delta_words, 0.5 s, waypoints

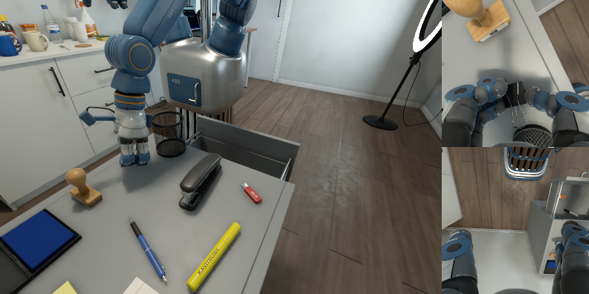R -350 1 726, 0 100 0, 88 0 -48, 115, tips 0 -72 116, 15 70 117, -15 70 117. L -205 294 366, -15 96 -24, -58 11 81, 22, tips 0 23 106, 15 -19 107, -16 -24 109. Camera 569, 2 58 81, 100 -3 0

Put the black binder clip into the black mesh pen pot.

R right 0 L right 11 up 104 away 13 tipnear 6 tipleft 5 close 2t500499500i500498501m502504498
